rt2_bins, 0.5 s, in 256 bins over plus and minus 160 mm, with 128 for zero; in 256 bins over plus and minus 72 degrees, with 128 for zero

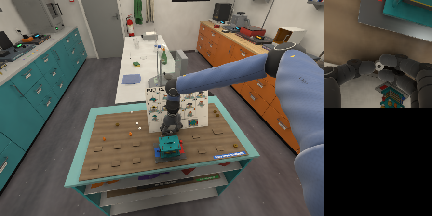R 704 -107 19, 1 -1 -100, -28 96 -1, 6, tips 0 -16 159, 15 12 160, -15 11 160. Base. Head -4 42. Camera 142 -10 759, 74 -4 -67, -6 -100 0

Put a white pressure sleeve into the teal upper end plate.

0 127 128 165 128 128 132 251 128 128 128 128 128 128 128 128 128 128 128 128 128 128
